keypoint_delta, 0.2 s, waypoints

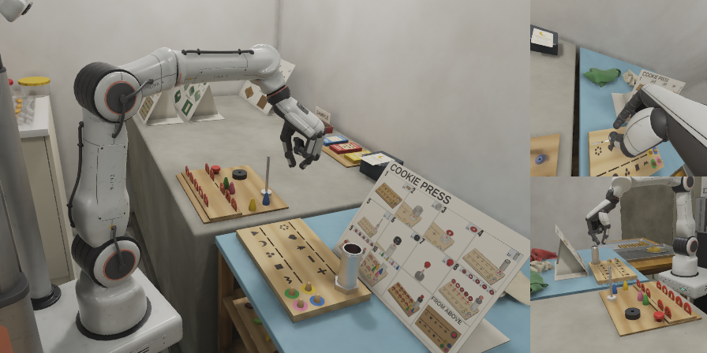R 122 480 1090, -7 100 3, 98 7 -21, 0, tips 22 49 175, 24 79 176, 9 62 102, -14 57 90, -30 56 82. Base. Camera 1520, 2 44 90, 100 -6 0

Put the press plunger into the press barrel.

R485501536496499499506499501t499496501i498508502m500500503r500500503l500500503 B500500500
